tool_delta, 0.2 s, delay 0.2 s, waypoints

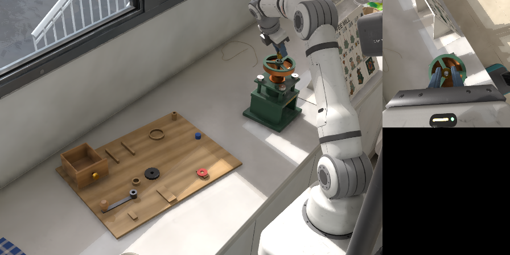R 339 947 1586, 43 88 22, 45 0 -89, 25. Base. Camera 1233, 1 64 77, 100 -2 0

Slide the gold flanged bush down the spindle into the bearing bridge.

R497500504501500501477 B500500500
